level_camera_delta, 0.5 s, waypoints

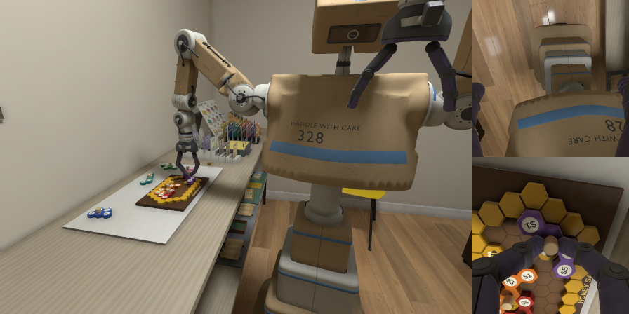R -207 392 932, 0 100 0, 99 0 -13, 9, tips 0 -13 145, 0 13 146. L 292 44 425, 0 100 0, -94 0 35, 126, tips 0 75 146, 0 -74 147. Base. Camera 455, 0 33 95, 100 0 0

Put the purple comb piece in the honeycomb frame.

R500513499500499500491t500501499i500498500 L500500500 B500500500
